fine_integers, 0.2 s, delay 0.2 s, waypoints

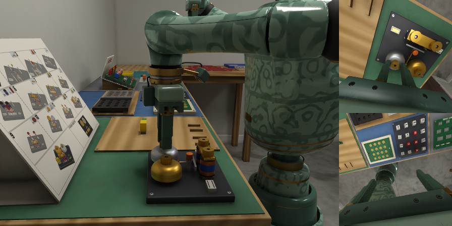R 332 -245 302, 0 0 -100, 0 -100 0, 110. L 465 366 60, 1 0 -100, -17 99 0, 29. Base. Camera 488 893 266, -6 -96 -27, -100 6 1
33163,-24457,30222,31415,-5,-15,11000,46550,36567,6032,-2696,31242,-43,2889,0,0,0

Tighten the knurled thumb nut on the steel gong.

33132,-24472,30229,31418,-4,-9,11000,46594,36456,6037,-9699,29821,-19,2889,-17,14,2
